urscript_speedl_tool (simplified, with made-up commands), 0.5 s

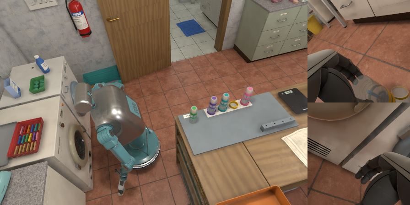R -695 1732 1176, 0 100 0, -100 0 10, 60, tips 15 9 124, 21 84 126, 4 84 125. L -477 1868 537, -11 99 2, 16 0 99, 44, tips 15 -17 124, 21 -76 125, 4 -75 126. Base. Camera 2063, -7 76 64, 100 9 0

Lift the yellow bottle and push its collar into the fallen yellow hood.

right: speedl(in_tool([0.000, 0.000, 0.000, 0.00, 0.00, 0.00]), a=5)
right: rq_move(96)
right: set_thumb([0.000, 0.000, 0.000])
right: set_index([0.000, 0.000, 0.000])
right: set_middle([0.000, 0.000, 0.000])
left: speedl(in_tool([0.013, 0.001, 0.002, 0.00, 0.00, 0.00]), a=5)
left: rq_move(179)
left: set_thumb([0.000, 0.000, 0.000])
left: set_index([0.000, 0.000, 0.000])
left: set_middle([0.000, 0.000, 0.000])
set_base([0.000, 0.000, 0.000])
